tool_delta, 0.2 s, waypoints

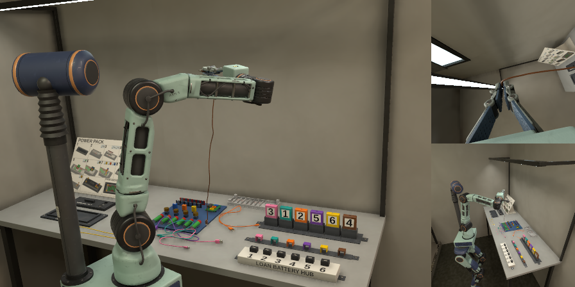R -33 136 1472, -56 -15 81, -9 99 11, 6. Base. Camera 1644, -2 26 97, 100 6 0

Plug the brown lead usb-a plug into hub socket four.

R529496455500509499494 B500500500
